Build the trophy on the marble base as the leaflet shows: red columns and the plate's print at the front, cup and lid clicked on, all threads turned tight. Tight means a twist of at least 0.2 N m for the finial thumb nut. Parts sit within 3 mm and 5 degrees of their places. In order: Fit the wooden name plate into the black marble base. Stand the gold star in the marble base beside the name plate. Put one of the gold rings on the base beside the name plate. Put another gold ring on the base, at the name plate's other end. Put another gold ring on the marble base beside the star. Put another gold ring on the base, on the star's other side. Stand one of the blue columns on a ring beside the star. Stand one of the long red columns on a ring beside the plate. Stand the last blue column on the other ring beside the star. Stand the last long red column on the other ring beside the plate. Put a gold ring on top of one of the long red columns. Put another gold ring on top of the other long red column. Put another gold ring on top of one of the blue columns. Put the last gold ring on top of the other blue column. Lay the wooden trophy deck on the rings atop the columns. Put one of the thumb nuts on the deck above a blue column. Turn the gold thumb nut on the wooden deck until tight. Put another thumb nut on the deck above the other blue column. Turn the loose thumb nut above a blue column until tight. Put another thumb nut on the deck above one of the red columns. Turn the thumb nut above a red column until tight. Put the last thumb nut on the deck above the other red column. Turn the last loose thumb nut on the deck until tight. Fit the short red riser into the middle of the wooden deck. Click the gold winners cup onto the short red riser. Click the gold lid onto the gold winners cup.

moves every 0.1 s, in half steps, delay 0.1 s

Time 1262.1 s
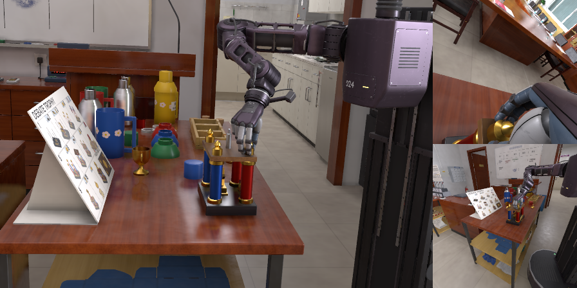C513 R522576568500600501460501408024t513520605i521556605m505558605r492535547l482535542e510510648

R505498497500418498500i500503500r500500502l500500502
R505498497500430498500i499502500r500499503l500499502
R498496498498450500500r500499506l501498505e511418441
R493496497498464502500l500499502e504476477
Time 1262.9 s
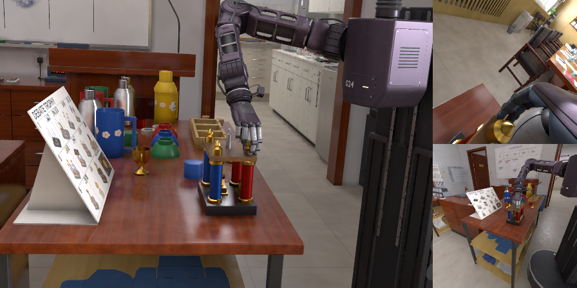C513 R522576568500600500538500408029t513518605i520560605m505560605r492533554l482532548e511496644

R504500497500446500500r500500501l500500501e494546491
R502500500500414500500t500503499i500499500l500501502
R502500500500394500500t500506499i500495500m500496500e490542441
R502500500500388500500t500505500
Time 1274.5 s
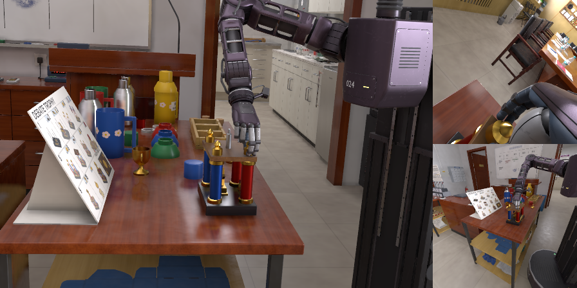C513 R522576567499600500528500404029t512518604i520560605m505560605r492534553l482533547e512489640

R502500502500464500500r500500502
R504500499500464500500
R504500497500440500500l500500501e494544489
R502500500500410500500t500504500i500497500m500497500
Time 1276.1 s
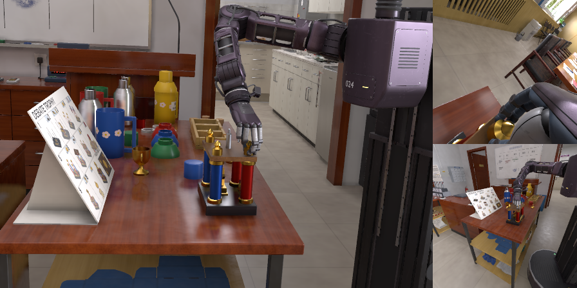C513 R522576568499600500540500408018t513523604i520553605m505554605r492533551l483533546e510500645

R502498498500542500500e513432463
R504498499500530498500r500501498l500501498
R502500498500526498500
R500498498500526500500
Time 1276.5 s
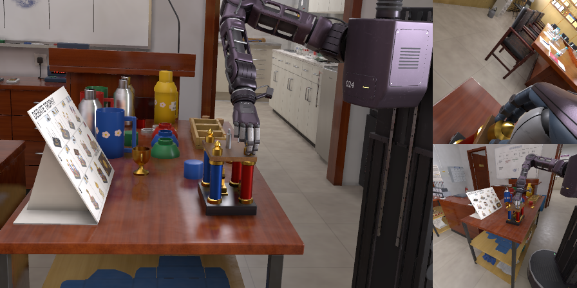C513 R522576568500600500513500401017t512523604i520553604m505554605r492534549l482533544e512488640

R502498498500526502500
R502500498500526500500t504521493r500501499l500501500
R500500498500524500500
R500498498500524500500
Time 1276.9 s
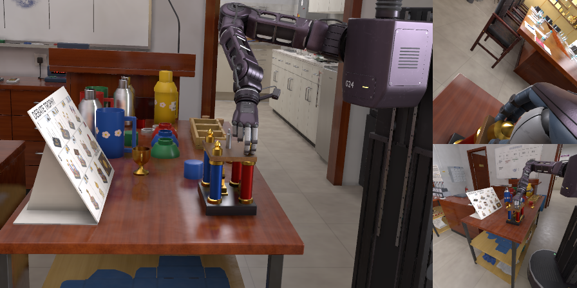C513 R522576568500600500494500400018t513523604i520553604m505554605r492535548l482534543e511498647

R502500498500542500500
R502500498500574500500r499501499l500501499
R500498498498582502500t501511497i499496499m500495499r500501500
R500498498498566502500t500499500i500499500m500499500r500499500l500499500e495530473
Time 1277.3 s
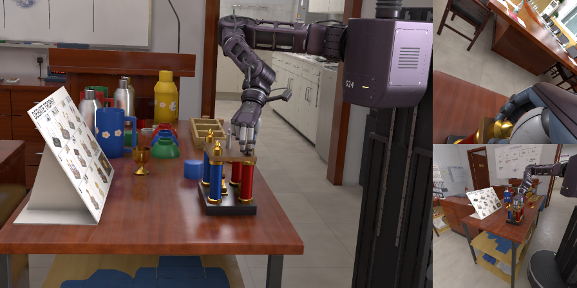C513 R522576568501600501464501407018t513524604i520553605m505554605r492535547l482535543e510507649

R500500498500516500500t500498500i500502500m500502500r500499500l500499501
R502502498502448500500t500497500i500504500m500504500
R504502501502412500500t500498500i500505500m500505500e507450525
R504498501500412500500i500502500m500503500
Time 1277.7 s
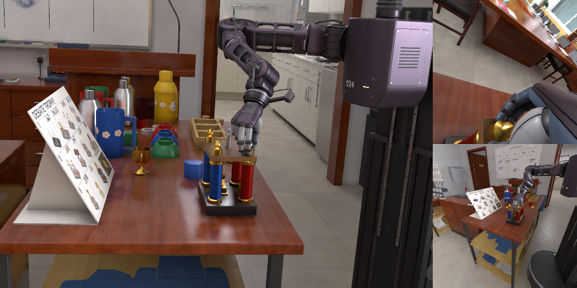C513 R522577568500600501462501407025t513520605i520556605m505557605r492535547l481534543e510509648

R505498497500420498500t500498500i500501500r500500502l500500501
R505498497500430498500t500499500i500501500m500501500l500500502
R497496496498450502500r500499504l501499502
R493496497498464502500i500501500l500499502e502482481
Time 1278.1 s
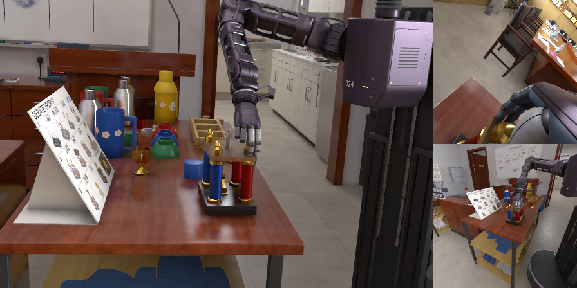C513 R523577568501600501512501401028t513518605i520558605m505559605r492535549l481534544e511493643

R500498498498468500500t499500500i500501501l501498503
R502500502500466498500r500500502
R500500502500466500500l501499502
R504500499500464500500r500500502
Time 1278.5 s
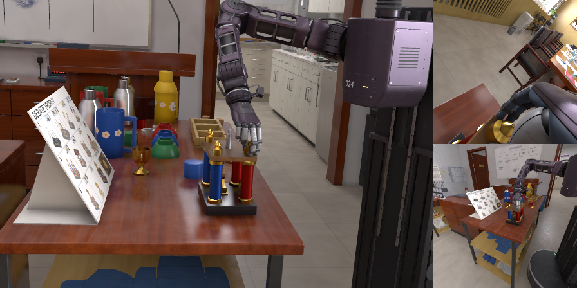C513 R522576568500600500539500408029t513518605i520560606m505560605r492534553l482532548e511496644

R504500497500442502500r500500502l500500501
R504500499500412502500t500503500i500496500m500498500r500500502l500501502e491548465
R502500500500392500500t500506500i500493500m500495500
R502498498500388498500t500506500
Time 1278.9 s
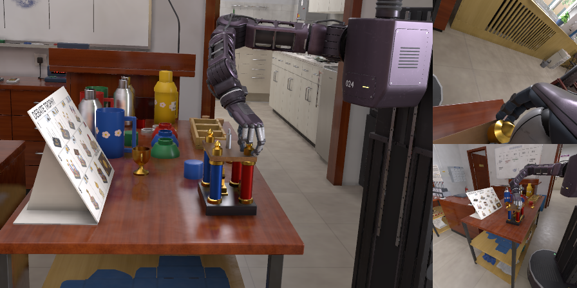C513 R522576568499600500579501438026t513519605i520558606m505559605r492534555l482533550e509507642

R504498497500418500500t500505500m500495500e496514438
R504498499500462500500t500506498i499496498m500499499l500500499
Rt501514496i498492497m500496498r500500498l500500498
R502500502t501519493i498490496m499494497
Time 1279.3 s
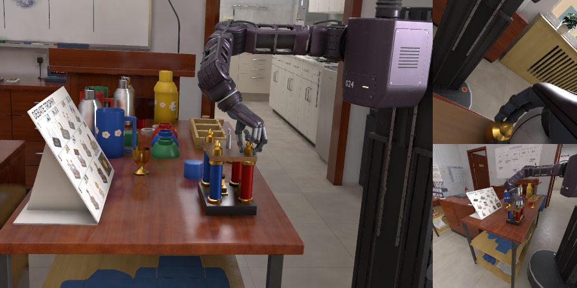C513 R522576568501600499598499481020t513522605i520554605m505555605r492534555l482533550e508511631

Rt502520493i499490497r500500497l501500498
R504498499502514502500m500493497l501500498
R504498499502552502500i498489497r500500498
R504500499500586502500m500494498r500500498l500500498e505482566
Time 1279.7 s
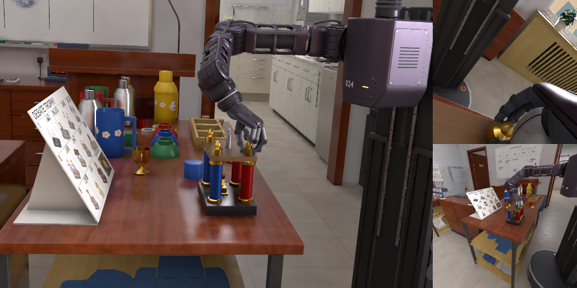C513 R522576568500600500596500472018t512524604i521554605m505554604r492534552l483533547e508511631

R502498500498602500500r500500498
R502498498498598500500e509458555
R502498498500582500500t505519494r500500498l500501498
R502498498500566500500e509436502
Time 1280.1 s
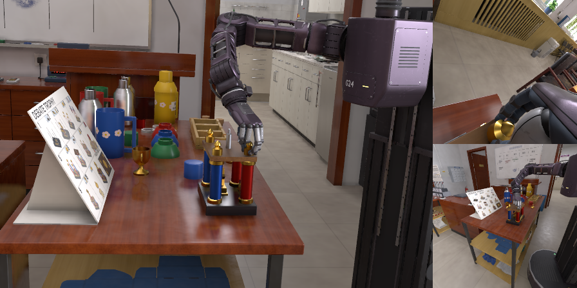C513 R522576568500600500556500417017t511524604i520554605m505554604r492533550l482533545e509505644

R501500496500558500500
R502500498500550500500r500501499l500501499e515410452
R504498499500536500500e511446471
R506498499500528498500
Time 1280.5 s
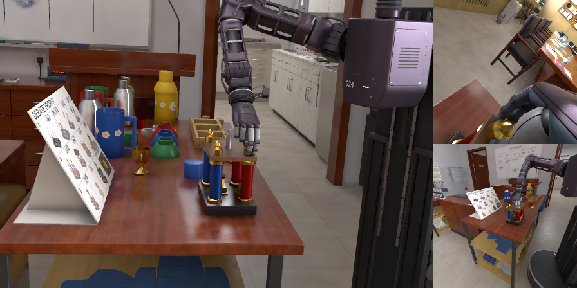C513 R522576568499600500524500403017t512524604i520554605m505553604r492534549l482534544e512490640

R502498500500526500500
R502498500500526500500t506519494m500495498r499501499
R502498498500526500500
R502500498500526500500
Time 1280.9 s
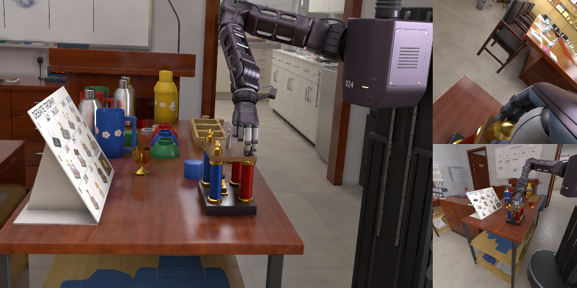C513 R522576568500600500503500400017t511524604i520554606m505554604r492535548l482535543e511495645

R502498498500526502500
R502498498500526502500t505517494r500501499
R502500500500550500500
R502500500500582500500t504515495i499491497m500496498e495554493
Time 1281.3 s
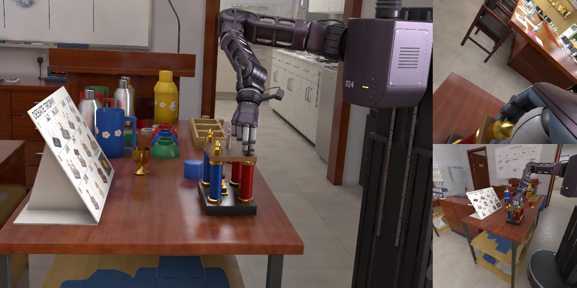C513 R522576568500600500486500401018t512523604i520554606m505553604r491535547l482535543e511502649

R500498498500582500500t502506499i500496499m500498500
R502498498498556500500t500499500i499500500m500501500r500499500
R502500498500496502500t500498500i499503500m500503500
R504502499502432502500t500496500i500505500m500505500
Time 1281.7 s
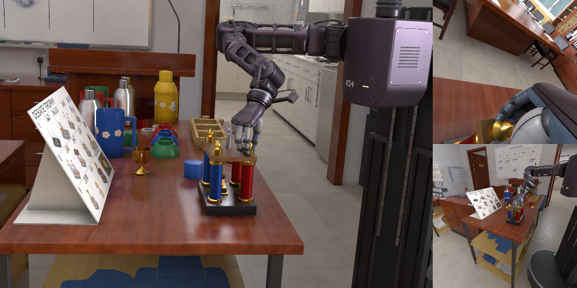C513 R522576568500600499440500420020t511522604i520554606m505554605r491536547l482535543e510511646

R502500502502408500500e508444519
R502498500500416498500i500504500m500502500r500500501
R505498497500424498500t501499500i500502500m500501500r500499503l500499503
R504498497500436500500t501500500
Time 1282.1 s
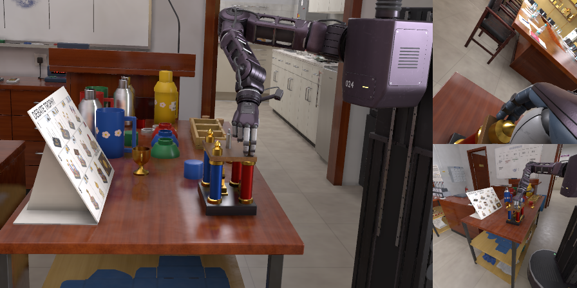C513 R523577568501600501497501400028t511518604i520560606m505559604r492535548l482535543e511502648

R495496497498456502500m501501501r500499505l500499505
R493496497498468502500e499500496
R500500500500468500500l501499502
R503500504500466500500r500500502l501499502
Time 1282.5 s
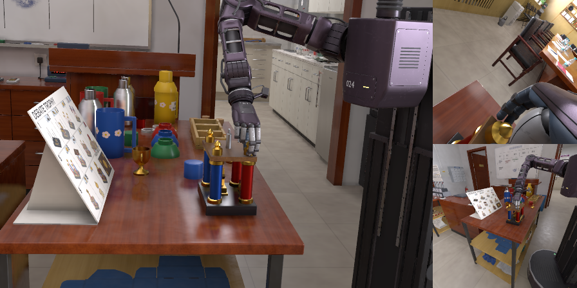C513 R522576567499600500526500403029t512518604i520560606m505560605r492533553l482533548e512490640

R504500501500466500500
R504500497500462500500r500500502l500500501
R504500497502436500500e493548487
R502500500500406500500t501505500i500494500m500495500
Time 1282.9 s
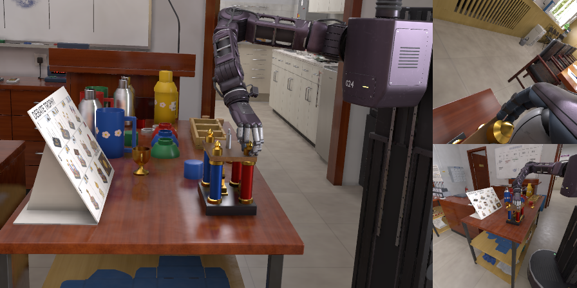C513 R522576568500600500554500416029t512518604i520560606m506560605r492533555l482533550e510502645

R502498500500390500500e490542439
R502498500500392500500t500505500i500494500m500495500
R504500497500428500500t500500499i500498499m500499499
R504502499500476500500t500507498i500495498m499496498r500501499l500500499
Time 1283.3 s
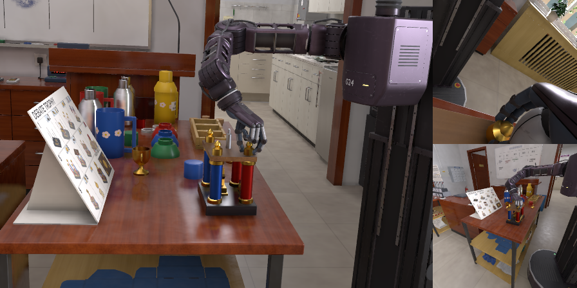C513 R522576568500600500597500474021t513522605i520555606m506555606r492533555l482533550e508510634

R502500502500532502500t501516495i499493497m499494497r500500498l500500498e499490525
R502500500502578502500i499494499m500494498r500500497l501500498
R502498500500602502500i499494499m500493498l501501498e506472572
R502498498500604500500t502516495i499493498m500492497r500500498l501501498e509458564
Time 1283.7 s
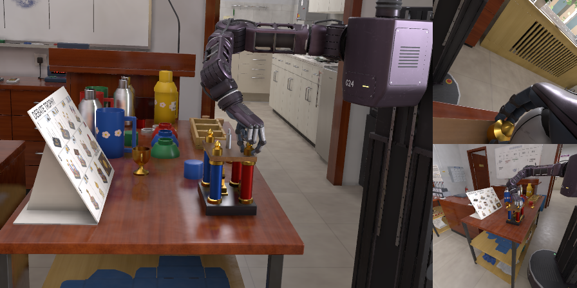C513 R522576568500600501584501446018t512523604i520554605m505555605r492534553l482533548e509510637

R502498498498588500500t502518495i499491497m499490496r500500498l500500498
R502498498498570500500t503519494r500500498l500500498e509442513
R502498498500558500500r500500498l500500498
R502500498500552500500r500500498
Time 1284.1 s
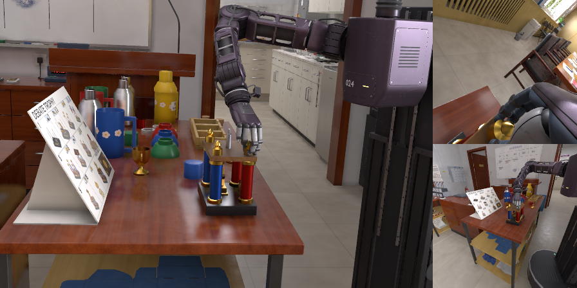C513 R522576568500600500539500408018t512524604i521553605m505554605r492534551l482533546e510500645

R502498500500540500500e513430461
R506498499500530498500r500501498l500501498
R504498497500526498500t502516495i498493498m501493497
R502498498500526500500t504518494i498493498m501492497
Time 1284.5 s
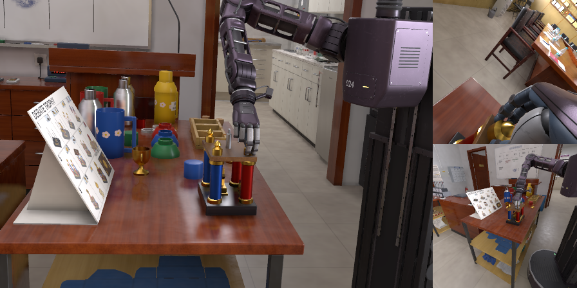C513 R522576568500600500513500401017t511524604i521553605m504554605r492534548l482534544e512488640

R502498498500526502500t504519494i498492498r500501499l500501499
R502498498500526502500i498491497m500491496
R502498498500524500500t504519494
R502498498500524500500
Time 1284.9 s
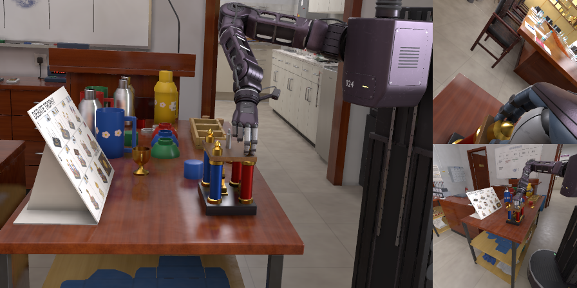C513 R522576568500600500495500400017t512524604i521553605m505554605r492535547l482535543e511498647

R502500500500538500500t504516495i498493498m500492497r499501500
R502500500500570500500t503513496i498495498m500494497
R502498500500584500500t502507498i499497499m500497499
R502498498498568502500t500501500i500499500m500499500r501499500e493530473
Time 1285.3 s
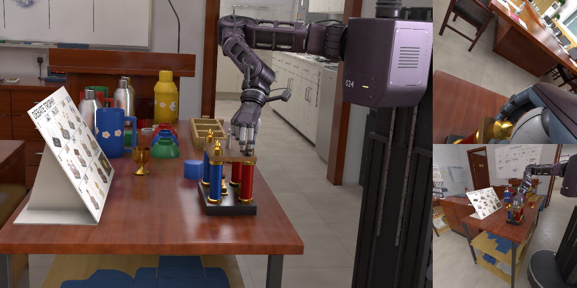C513 R522576568500600500458501409018t513523604i520554605m505554605r491536547l482535542e510507649

R502500498498522502500t499498500i500501500m500501500
R502500500502454500500t500497500i500503500m500504500
R502500502502414500500t500497500i500504500m500504500
R504500499500412500500e505438505
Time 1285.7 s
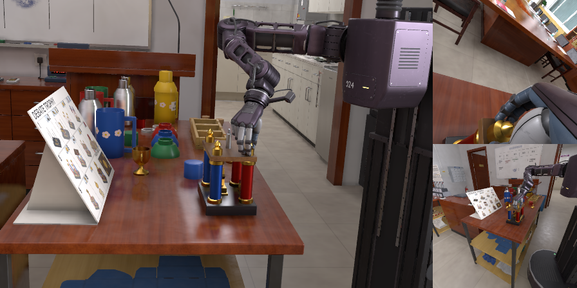C513 R522576568500600501461501408024t512520604i520556605m505557605r492535547l482535542e510509648

R505500497500420498500t500499500i500503500r500500502l500500502
R505498497500430498500m500501500r499499503l500499503
R498496498498448500500r499499506l501498505e511418441
R493496497498464502500l500499503e504476477
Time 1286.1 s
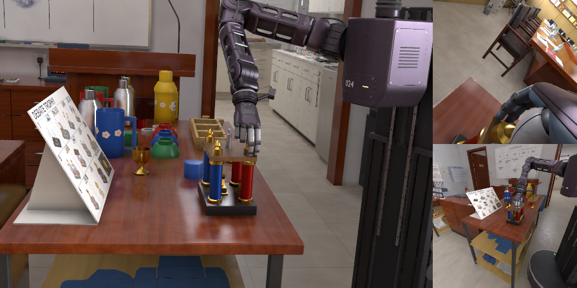C513 R523576568501600500515500401028t512519604i520559605m505559605r492534550l482534545e511493643

R498498498500468502500
R502500502500466500500r500500502l500500501
R502500502500466500500r500500502
R504500499500466500500l500500501
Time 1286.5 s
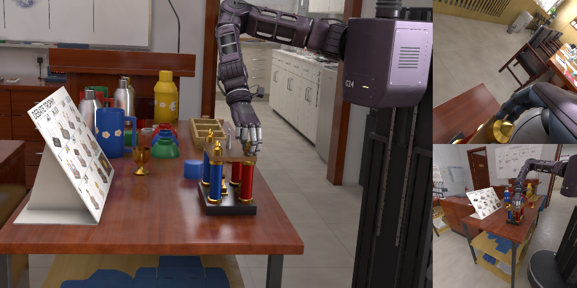C513 R522576568500600500535500406028t512519604i520560605m505560605r491534554l482534547e511496644

R504500497500448500500l500500501
R504500497500418500500l500500501e492548471
R502500500500396500500t501505500i499495500m500496500l501499502
R502498500500386500500
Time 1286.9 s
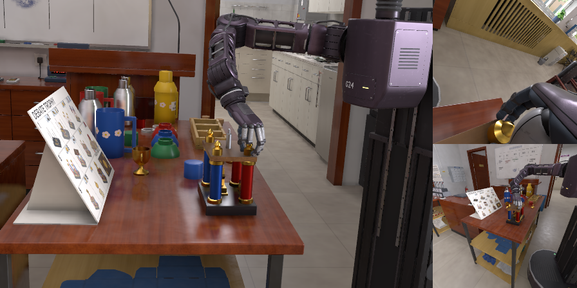C513 R522576568500600500576500435028t512519604i520560605m505560605r491534555l482533549e509506643

R504498499500408500500i500495500m500495500e497514431
R504500497500456500500t500499500i500499500m500501500
R504500497500510502500t499508498i500497499m500498499r500500499l500500499
R502502500502562502500t500516496i499494498m500494498r500500497l500500498
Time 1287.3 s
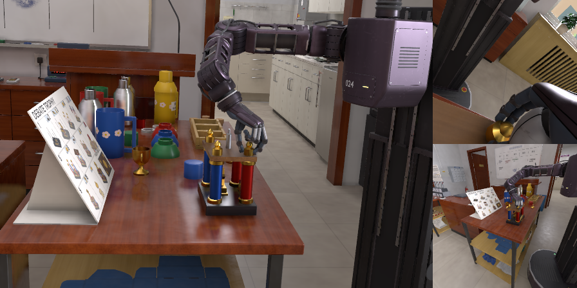C513 R522576568501600499598499479023t513520605i520555605m505556605r491534555l482533550e509510631

R502500502502596502500t500512497i499496499m500496499l501500498
R502498500500604502500t502513497i499495499m500496499l501500498e507466568
R502498498498596500500t504514496i499494498m500494498r500500498l501500498e509450547
R501500496498576500500t504515496i499493498m499493497r500500498l500500498
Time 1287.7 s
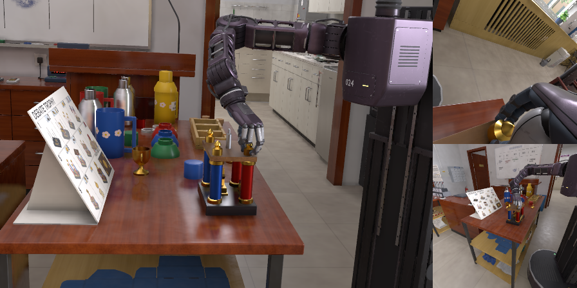C513 R522576568499600501571501429019t511523604i520554605m505555605r492534553l483533548e509507643

R501500496500562500500t503517494i499492497m499492496r500500498l500500498
R501500496500554500500t503518494r500500498l500500498e512408459
R502498500500546500500t502520493i498490497m500491497r500500498e515416452
R504498499500532500500r500501498l500501498e507466486
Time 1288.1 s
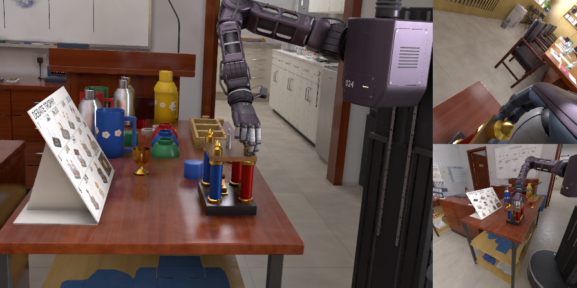C513 R522576568499600500525500403018t514524604i520553605m505554604r492533550l482533545e511492641

R504498497500526498500t501516496i499492498m500493498
R502498498500526500500t503516496r500501499
R500498498500526500500t504518495i499493498m500492497r500501499l500501499
R500500498500526500500t503514496i499494498m500494497
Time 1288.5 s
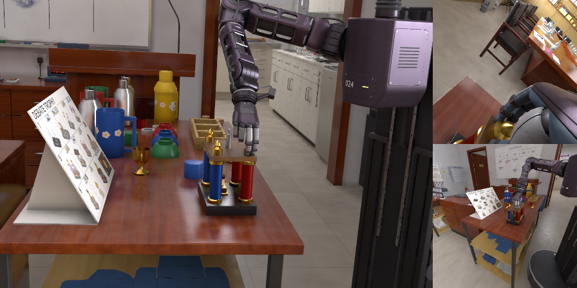C513 R522576568500600500506500400018t512523604i520553605m505554605r492534548l482534543e511493644

R502500498500524500500r500501499
R502500498500524502500m500494498l500501500
R502500498500530502500r499501499
R502500500500556500500
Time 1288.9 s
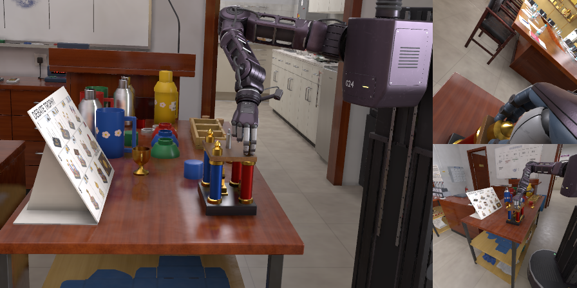C513 R522576568500600500487500401018t513523604i520553605m505554605r492535547l482535543e511501648

R500500500500582500500t502511497i499495499m499495498e495554493
R500498498498576500500t501504499i499498499m500498499r501500500
R500498498498546502500t500499500i500501500m500501500
R502500498500482500500t500497500i500503500m500503500
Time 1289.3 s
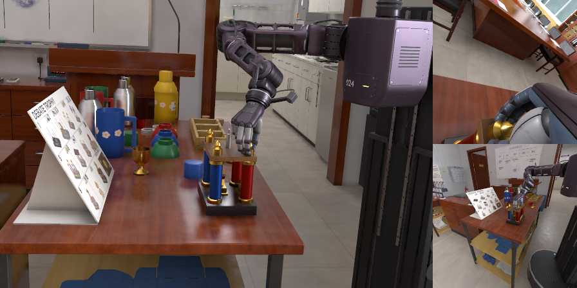C513 R522576568500600500442500418020t513522605i520553605m505555605r492536547l481535543e510511647

R504502499502424500500t500496500i500504500m500505500
R504500501500408500500m500503500e507438515
R504498499500418498500t500499500i500503500m500502500r500499501l500499502
R505498497500424498500
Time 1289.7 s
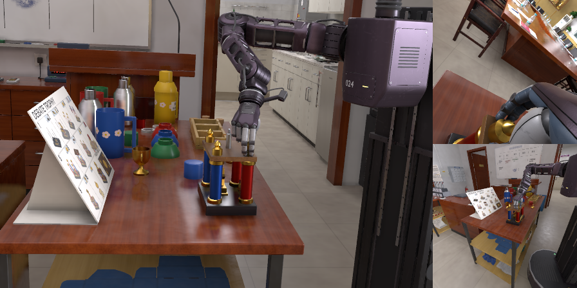C513 R522577568500600501478501403027t513518605i520557605m505559605r492536547l482535543e510505649

R501496496498440500500r499499501e509404435
R493496497498458502500i500501500r499499505l501498503
R495498497498466502500m500501500r500499504e497514505
R502500500500466500500l500500502
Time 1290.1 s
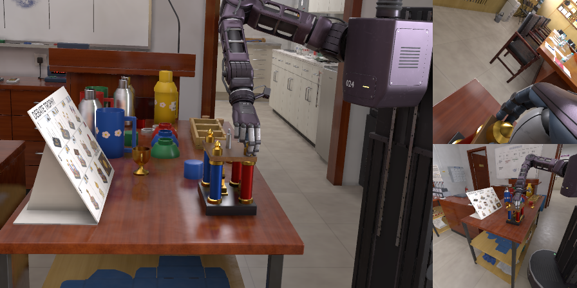C513 R522576567499600500525501403028t513518605i520559605m505559605r492534551l482533546e512489640

R502498502500466498500r500500502l500500501
R502498500500468500500l500500501
R504500497500460500500r500500502l500500501
R504500499500430500500r500500502l500500501e493548483
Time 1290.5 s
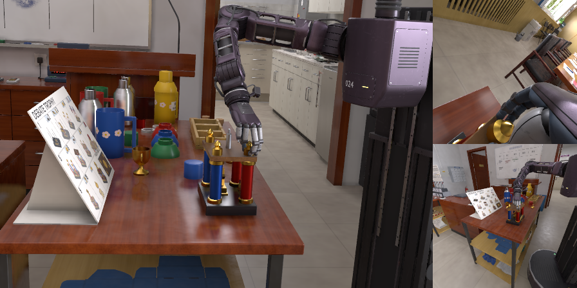C513 R522576568500600500544500410029t513518605i520560605m505560605r492534553l482533548e510500645

R502500502500402500500t500505500i499496500m500496500r500500502l501500502
R502498500500390500500
R504500497500398500500t499505500i500496500m500496500e493522426
R504500497500436500500t499500500
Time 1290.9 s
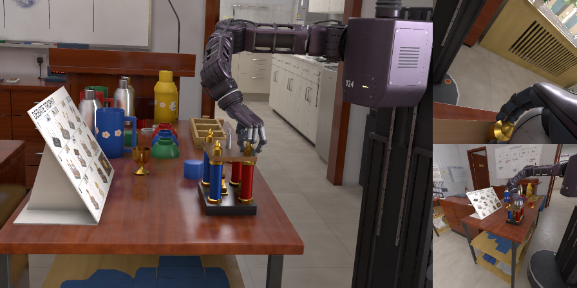C513 R522576568500600500593500463022t513522605i520556605m505557605r492534555l482533550e509510637

Rt500507498m500498499
R502500500500496502500t501515496i499495499m500495498r500500498l500500498
hold
Rt502516495i499494498m500495498r500500497
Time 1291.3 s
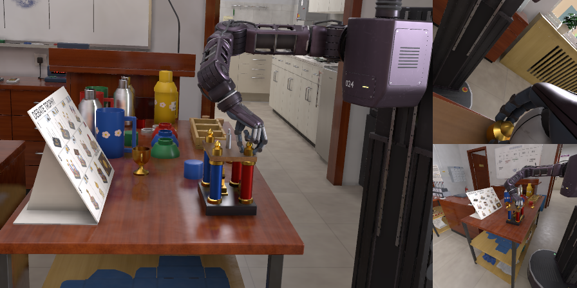C513 R522576568500600499598499481019t513523604i520555605m505555604r492534554l482533549e508511631

R504498499500528502500t502517495i499493498m500494498l501500498
R504500499500568502500t502518494i499492498m499493498r500500498
R504500499500596500500t502519494r500500498l500500498
R502498500500604500500t502521493i499490497m500492497r500500498l500500498e508460562
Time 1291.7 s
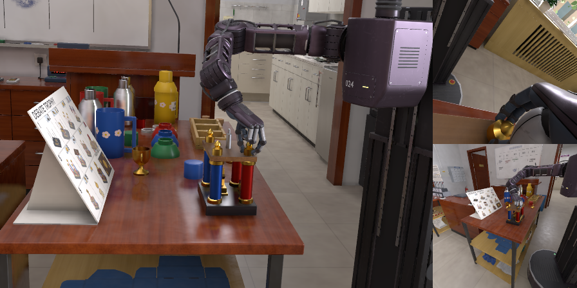C513 R522576568499600500587501451018t512524604i520554605m505554604r492534552l483533547e509510636

R502498498500594500500t503520493m500492497r500500498
R504498497498574500500t504520493r500500498l500500498
R504500497498562500500e509432492
R501500496500554500500
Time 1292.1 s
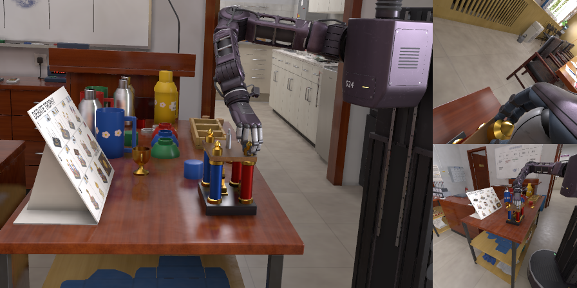C513 R522576568499600500542500409017t511524604i521554605m505554604r492533549l482533544e510501645

R502498498502544500500r500501499l500501499e513420455
R506498499500532498500e506474489
R504498499500526500500
R502498500500524500500
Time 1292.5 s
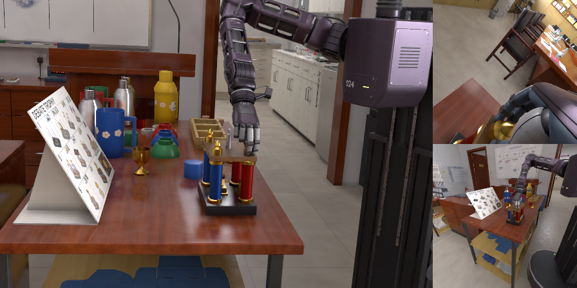C513 R522576568500600500516500401017t511524604i521553605m505553604r492534548l482534543e512488639

R502498498500526502500t507521493r499501499l500501499
R502498498500526502500
R502498498500524500500
R502500498500524500500
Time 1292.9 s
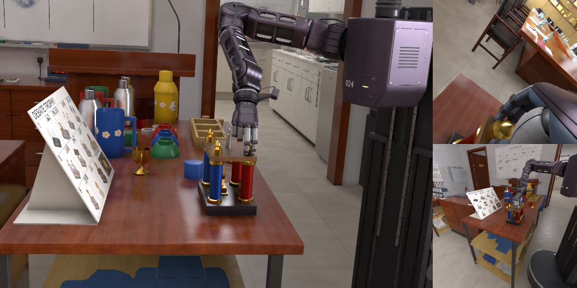C513 R522576568500600500498500400017t512524604i521554605m505554604r491535547l482535543e511498647

R504500497500532502500
R504500497500560502500
R502498498500584500500t503515496i498493498m500495498r500501500e494556491
R502498498498576500500t501504499i499498499m500498499r500501500
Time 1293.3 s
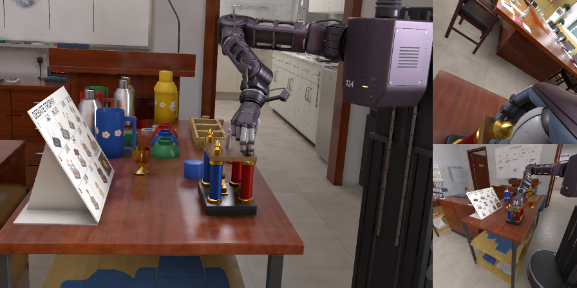C513 R522576568500600500463500407017t512524604i521554605m505553604r491535547l482535542e510506649

R502498498498542502500t500499500i500501500m500501500r500499500
R502500498500474502500t500497500i501503500m500503500r500499500
R502500500502420500500t501496500i501505500m500505500
R502500502502408500500e506434511
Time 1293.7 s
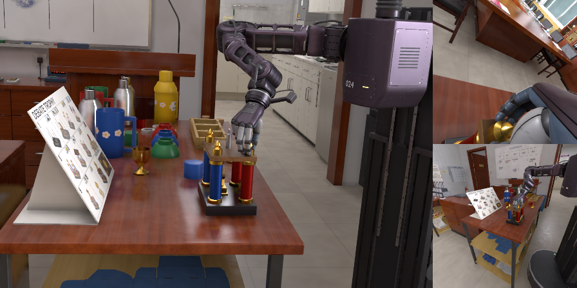C513 R522577568500600500456500410023t512520605i521556605m505556604r491535547l482535542e510511648

R504500499500418500500i500502500
R505500497500428500500i499501500r500500502l501498502
R500498498500444500500r500499505l500498504e509406433
R493496497498460502500m500501501r500499504l500499503
